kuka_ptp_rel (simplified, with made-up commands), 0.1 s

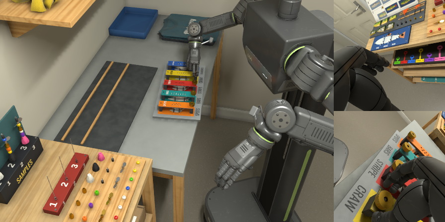R joints -54 44 37 96 99 -73 -103, 176 -466 884, 0 0 -100, 40 92 0, 38, tips 13 14 104, 20 65 105, 5 65 105, -8 34 55, -18 33 50. L joints 116 104 -101 136 -109 77 -137, 380 389 1194, 0 0 -100, -99 -17 0, 81, tips 13 10 103, 18 -89 104, 3 -90 105, -11 -90 102, -24 -88 86. Torso joints 862. Base. Camera 698 927 1963, -19 -72 -67, -96 27 -2

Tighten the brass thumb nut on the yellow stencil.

R: GRIP(21.4)
R: SET_thumb({thumb_x 0.0, thumb_y 4.7, thumb_z 0.0})
R: SET_index({index_x 0.0, index_y -4.8, index_z 0.0})
R: SET_middle({middle_x 0.0, middle_y -4.6, middle_z 0.0})
